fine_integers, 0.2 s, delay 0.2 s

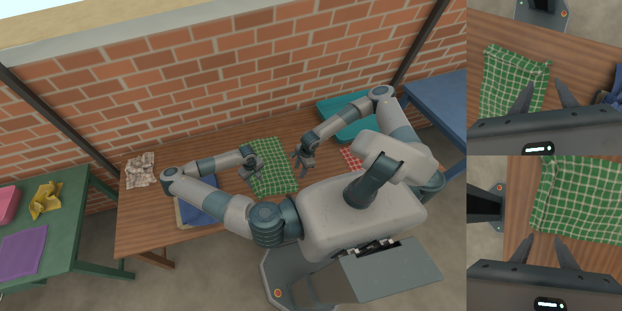R 415 -62 117, -4 9 -100, 100 0 -4, 55. L 421 188 117, -8 -9 -99, -39 92 -5, 56. Base. Camera -108 310 1198, 56 -4 -83, -23 -97 -11
41545,-6208,11658,-21572,-21578,-483,5524,42054,18833,11716,5960,-29879,1083,5596,0,0,0

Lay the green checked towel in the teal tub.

42765,-5985,10341,-21580,-21441,-964,5524,43601,18709,10349,10877,-28565,1292,5596,6,5,-1
